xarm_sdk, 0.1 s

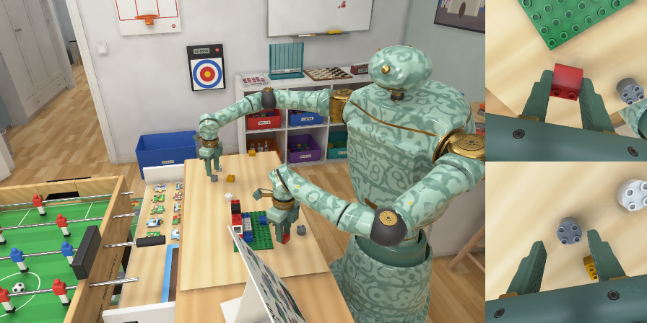R 571 -486 62, 1 0 -100, -81 -59 -1, 48. L 531 -4 61, -1 0 -100, -92 -40 1, 31. Base. Camera 974 660 780, -37 -79 -49, -89 45 -4
right.set_servo_cartesian([571.5, -486.4, 62.4, -179.3, -0.4, -54.1])
right.set_gripper_position(368)
left.set_servo_cartesian([530.6, -3.7, 61.2, 179.7, 0.3, -66.5])
left.set_gripper_position(236)
base.move(0.0, 0.0, 0.0)

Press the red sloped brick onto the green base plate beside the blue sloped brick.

right.set_servo_cartesian([571.4, -486.6, 62.5, -179.3, -0.4, -54.1])
left.set_servo_cartesian([533.6, -15.3, 61.5, 179.8, 0.2, -89.2])
left.set_gripper_position(0)
base.move(-0.1, 0.1, 0.0)
